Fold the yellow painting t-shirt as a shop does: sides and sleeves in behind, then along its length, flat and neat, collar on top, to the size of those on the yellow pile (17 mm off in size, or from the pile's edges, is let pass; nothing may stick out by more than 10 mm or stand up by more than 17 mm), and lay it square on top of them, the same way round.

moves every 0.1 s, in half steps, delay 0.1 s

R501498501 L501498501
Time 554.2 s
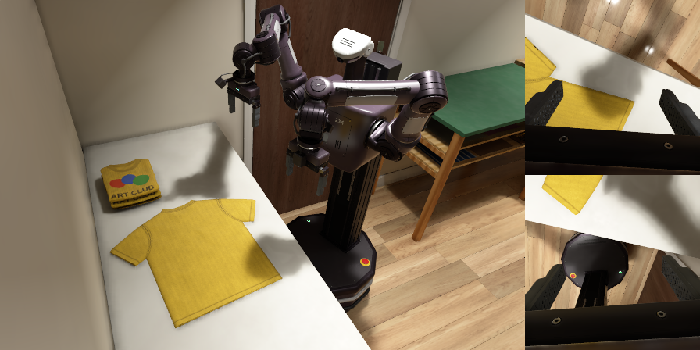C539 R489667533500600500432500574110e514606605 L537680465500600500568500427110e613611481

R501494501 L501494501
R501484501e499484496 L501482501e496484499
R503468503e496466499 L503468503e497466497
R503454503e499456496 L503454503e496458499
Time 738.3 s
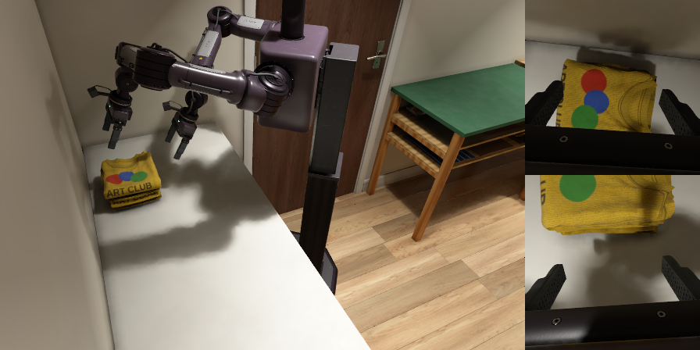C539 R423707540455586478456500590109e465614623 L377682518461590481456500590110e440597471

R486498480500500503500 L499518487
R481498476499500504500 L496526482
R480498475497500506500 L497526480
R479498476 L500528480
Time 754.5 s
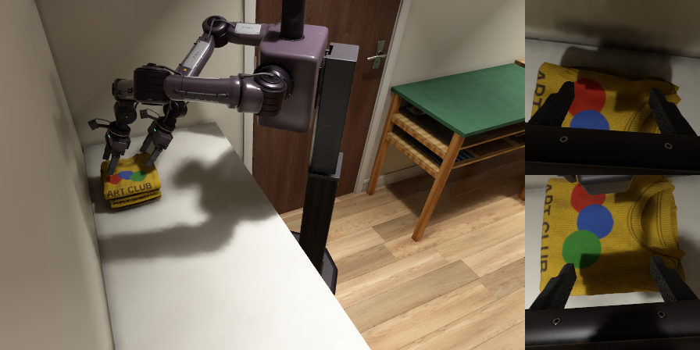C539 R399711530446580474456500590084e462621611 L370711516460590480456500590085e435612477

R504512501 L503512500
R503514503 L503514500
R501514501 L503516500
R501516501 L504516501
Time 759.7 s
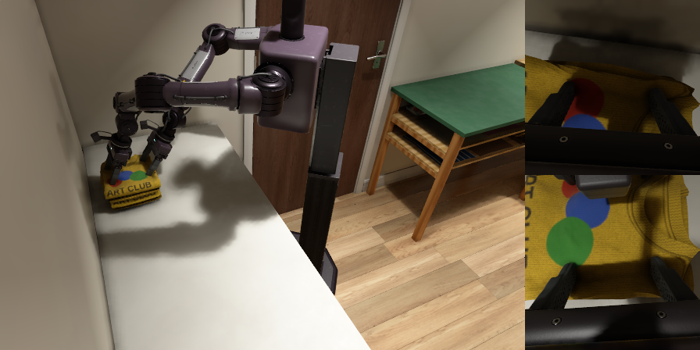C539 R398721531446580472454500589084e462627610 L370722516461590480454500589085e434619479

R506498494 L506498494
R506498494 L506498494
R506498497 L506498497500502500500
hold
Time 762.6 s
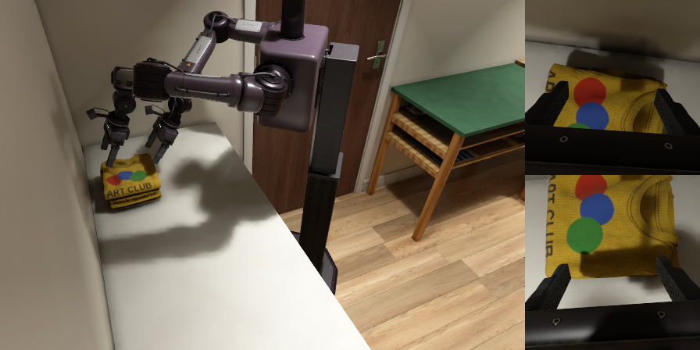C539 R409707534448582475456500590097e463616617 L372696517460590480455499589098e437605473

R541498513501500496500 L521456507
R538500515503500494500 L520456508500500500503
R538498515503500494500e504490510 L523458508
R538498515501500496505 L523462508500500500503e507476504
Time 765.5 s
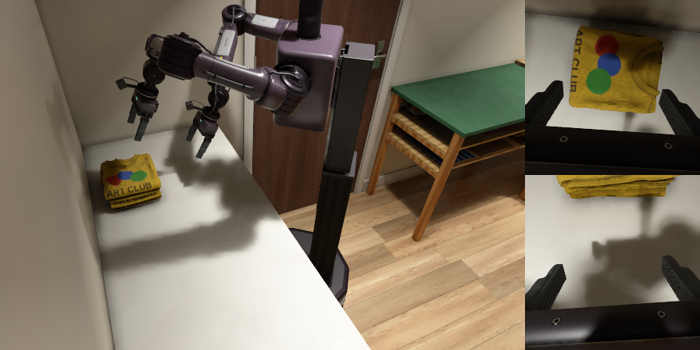C539 R449706545455586478456500590109e490613628 L405676525460590481456500590110e466590476

B457481500
B467485501
B481491500
hold
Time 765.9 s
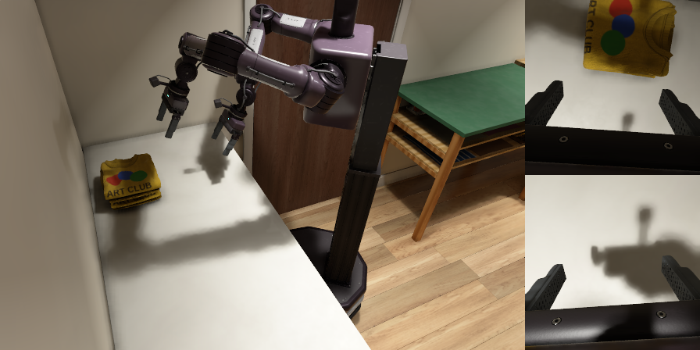C539 R468706548455586478456500590109e506614631 L424676529460590481456500590110e482591480

hold
hold
hold
hold
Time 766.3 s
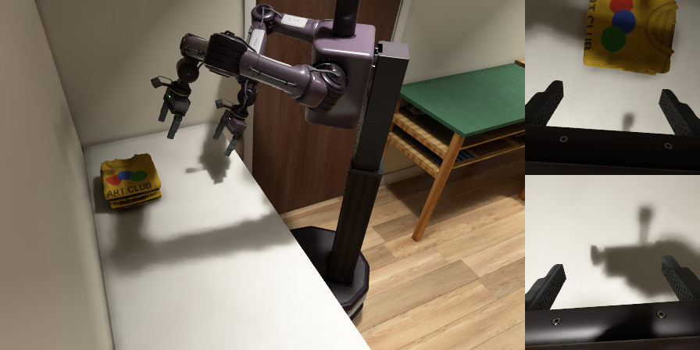C539 R467707549455587478456500590109e505613631 L422678529461590481456500590110e482591480

hold
hold
L500500503
hold
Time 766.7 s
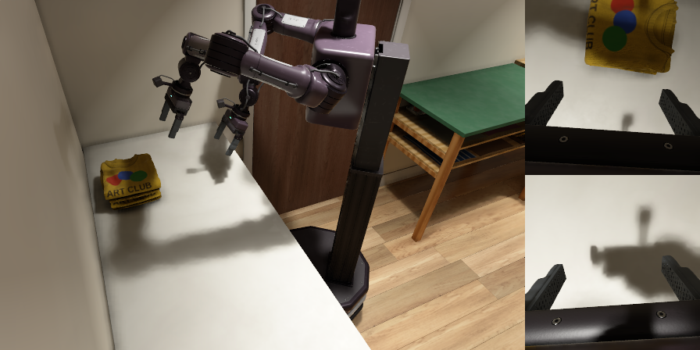C539 R468706548455586478456500590109e506613631 L424676529460590481456500590110e482590480

hold
hold
hold
hold
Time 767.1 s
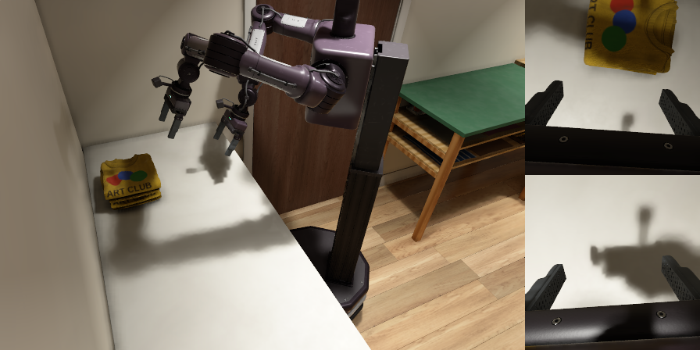C539 R468707548455586478456500590109e506613631 L423677529460590481456500590110e482590480

hold
hold
hold
hold
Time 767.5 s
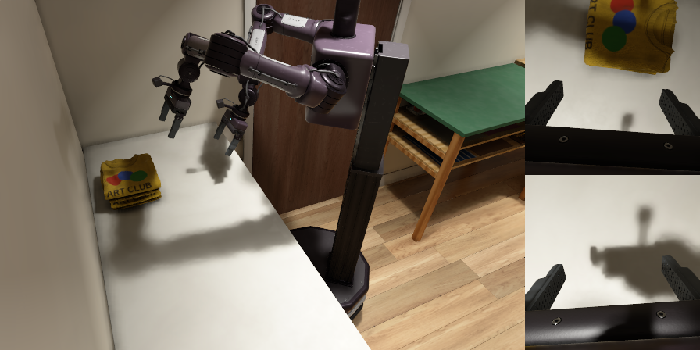C539 R468707548455586478456500590109e506613631 L423677529460590481456500590110e482590480

hold
hold
hold
hold
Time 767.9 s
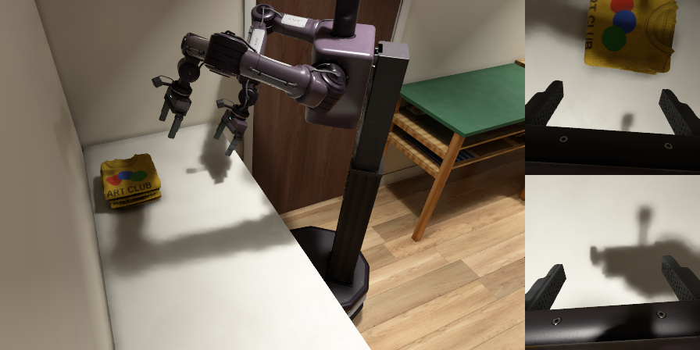C539 R468707548455586478456500590109e506613631 L424677529460590481456500590110e482590480

done
